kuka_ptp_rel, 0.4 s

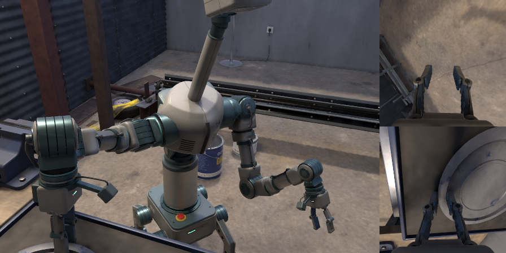R joints 155 56 -98 54 85 -115 121, 573 -574 980, 13 -12 -98, 78 -60 18, 20. L joints 45 -3 7 120 -4 -111 87, 582 268 595, 45 4 -89, -88 -10 -46, 46. Torso joints 69. Base. Camera 1087 -603 1485, -75 45 -48, 51 86 1

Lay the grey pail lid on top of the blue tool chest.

R: PTP_REL {A1 -0.18, A2 -0.28, A3 -0.03, A4 -0.72, A5 0.11, A6 -0.13, A7 -0.34}
R: GRIP(36.9)
